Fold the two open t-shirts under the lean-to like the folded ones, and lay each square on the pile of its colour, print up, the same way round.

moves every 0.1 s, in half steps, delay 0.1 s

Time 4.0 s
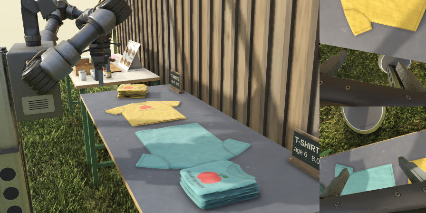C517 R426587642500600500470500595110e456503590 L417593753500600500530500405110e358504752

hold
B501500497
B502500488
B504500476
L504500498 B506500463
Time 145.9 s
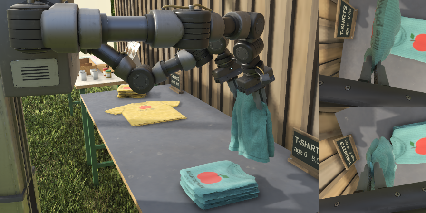C517 R582586526529594519412534467008e517515472 L569586558537593499412535466007e480568570

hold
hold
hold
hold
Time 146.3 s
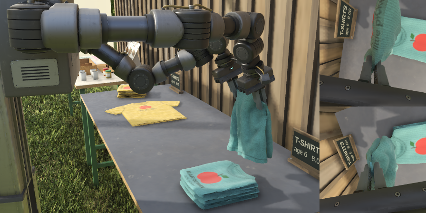C517 R582586526529594519412534467008e517515472 L569586558537593499412535466007e480568570

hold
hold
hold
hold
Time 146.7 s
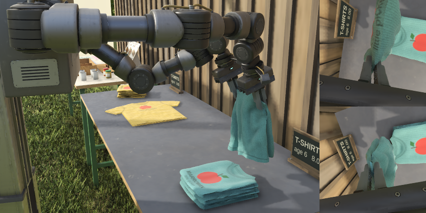C517 R582586526529594519412534467008e517515472 L569586558537593499412535466007e480568570

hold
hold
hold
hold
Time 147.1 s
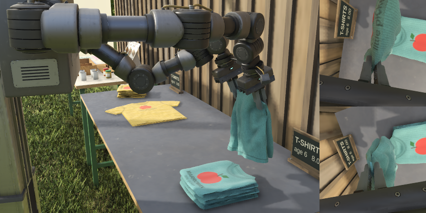C517 R582586526529594519412534467008e517515472 L569586558537593499412535466007e480568570

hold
R510504502 L509504505
R519510505 L518508512
R525512507501500497500 L522510517501500497500
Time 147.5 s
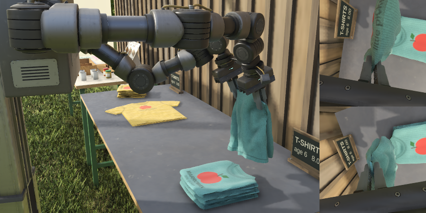C517 R583586526529594519412534467008e516515476 L570586559537593499412535466007e481567571

R525514509 L522512517
R523516508e477502560 L523510512
R524510505501502497500e476502556 L523508512501500497500
R527508502500502496500e479512544 L521508513
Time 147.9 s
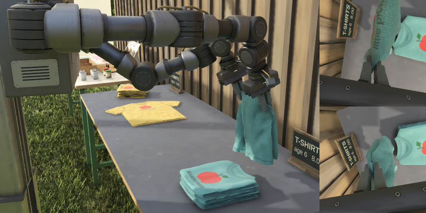C517 R588589528531593520413536467008e513516485 L575588561538592500413536467007e483565572

R526504504500500496500e480520539 L521508513
R514506503e487520521 L510508509499500498500
R506500499e496506506 L504502505
R503500497500500500500e500502500
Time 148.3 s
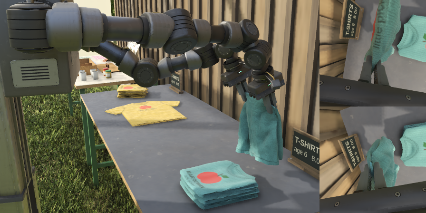C517 R593590529532592520413538467008e510519492 L579590564540592500413537467007e484563574

hold
hold
R498502496
hold
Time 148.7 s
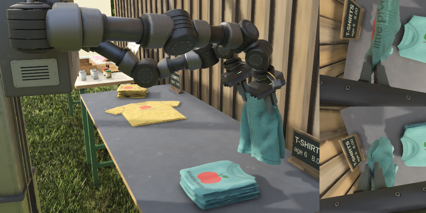C517 R593590529532592520414538467008e510519492 L579590564540592500413538467007e484563574

hold
hold
hold
hold
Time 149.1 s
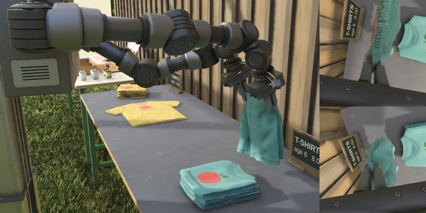C517 R593590529532592520414538467008e510519492 L579590564540592500413538467007e484563574

R498500496
hold
hold
hold
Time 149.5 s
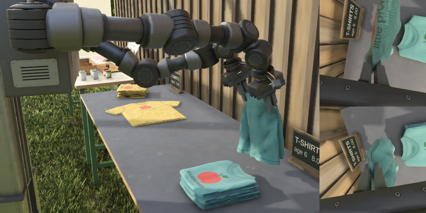C517 R593590529532592520414538467008e510519492 L579590564540592500413538467007e484563574

hold
hold
hold
hold
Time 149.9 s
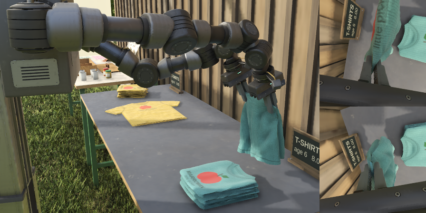C517 R593590529532592520414538467008e510519492 L579590564540592500413538467007e484563574

hold
hold
hold
hold
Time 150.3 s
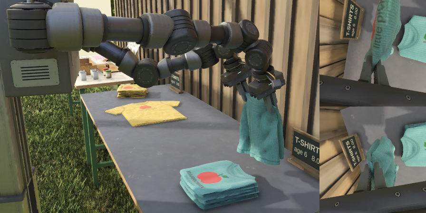C517 R593590529532592520414538467008e510519492 L579590564540592500413538467007e484563574

R494518492501502497500e514496472 L493514499501500497500
R489532489502502495500e528496438 L488528498502500495500
R486538487501500493500 L481538497504498494500
R483536485501500493500 L480538493503498492500
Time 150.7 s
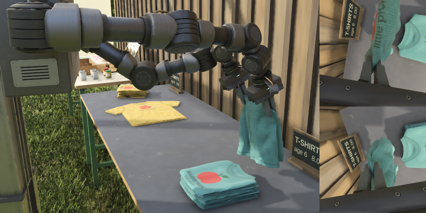C517 R591595528535591521415541467008e514519482 L577595563543590501415541467007e481567575

R478536483502500490500 L475540493504500490500
R473536483503500488500 L472540495503500488500
R469538483505500487500 L465540493505500487500
R466536482505500487500 L461540490505500487500
